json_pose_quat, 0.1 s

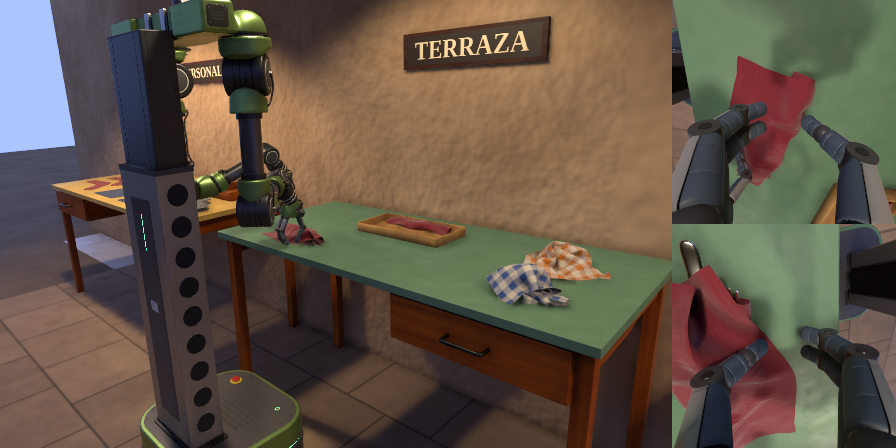R 358 -14 820, -10 1 -99, -99 10 10, 34, tips 0 -26 146, 12 25 146, -12 25 146. L 457 142 903, 0 1 -100, 99 11 0, 37, tips 0 28 146, 12 -27 147, -12 -26 146. Base. Camera -742 -1417 1355, 67 70 -26, 72 -70 -4
{"right": {"position": [0.358, -0.014, 0.820], "rotation": [0.032, 0.671, -0.740, -0.038], "gripper": 0.034, "thumb": [0.000, -0.026, 0.146], "index": [0.012, 0.025, 0.146], "middle": [-0.012, 0.025, 0.146]}, "left": {"position": [0.457, 0.142, 0.903], "rotation": [0.001, -0.668, -0.744, -0.003], "gripper": 0.037, "thumb": [0.000, 0.028, 0.146], "index": [0.012, -0.027, 0.147], "middle": [-0.012, -0.026, 0.146]}, "base": [0.000, 0.000, 0.000]}

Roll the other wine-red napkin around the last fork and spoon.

{"right": {"position": [0.357, -0.015, 0.816], "rotation": [0.033, 0.671, -0.740, -0.038], "gripper": 0.035}, "left": {"middle": [-0.012, -0.027, 0.146]}}
